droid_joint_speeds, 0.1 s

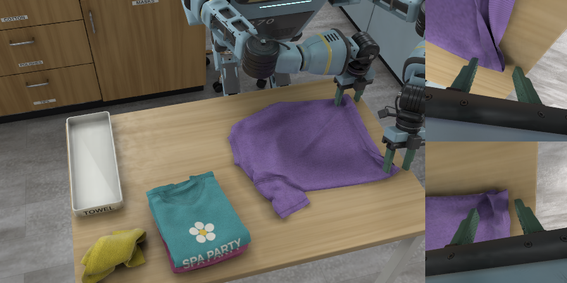R joints 118 -13 -92 80 85 -89 89, 411 159 805, 0 0 -100, -6 100 0, 60. L joints 126 29 -105 72 -92 57 -130, 700 177 805, 35 -15 -93, -5 98 -18, 57. Torso joints 319. Base. Camera 1364 -532 1828, -64 16 -75, 24 97 1

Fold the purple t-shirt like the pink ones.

[0.05, 0.03, 0.06, 0.04, 0.04, -0.05, 0.00, 0.40, 0.06, 0.03, 0.03, 0.01, 0.04, 0.07, -0.04, 0.43, 0.000, 0.000, 0.000, 0.00]
